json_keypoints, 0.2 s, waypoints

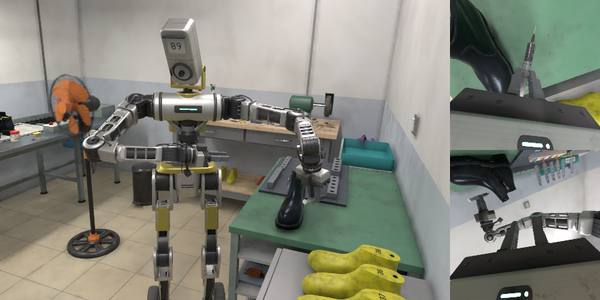R 329 133 222, -15 98 -9, -98 -15 10, 28. L 508 440 123, -13 24 -96, 87 50 0, 16. Base. Camera 1590 -43 624, -95 13 -28, 13 99 4
{"right": {"points": [347.9, 15.4, 232.9, 352.9, 137.0, 219.3, 305.8, 130.0, 224.1]}, "left": {"points": [524.1, 411.8, 238.3, 523.4, 449.2, 122.9, 492.6, 431.4, 122.8]}, "base": [0.0, 0.0, 0.000]}

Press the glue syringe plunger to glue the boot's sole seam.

{"right": {"points": [345.4, 30.5, 181.1, 336.8, 150.0, 168.7, 317.0, 147.1, 170.7]}, "left": {"points": [523.9, 412.1, 238.3, 520.5, 447.9, 122.8, 495.1, 433.2, 122.8]}, "base": [-0.1, 0.0, 0.000]}
